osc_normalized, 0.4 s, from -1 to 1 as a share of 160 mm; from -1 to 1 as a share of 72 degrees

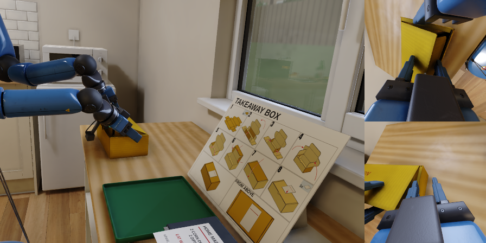R 587 -133 92, 68 37 -63, 38 -92 -13, 37. L 532 -27 116, 43 4 -90, -90 -7 -43, 53. Base. Camera 373 -1097 417, 37 89 -26, 93 -36 7

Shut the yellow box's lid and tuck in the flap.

[0.002, -0.009, 0.128, 0.000, 0.000, 0.000, 0.23, -0.125, -0.010, -0.018, -0.008, 0.106, 0.004, -0.40, 0.002, 0.000, 0.000]
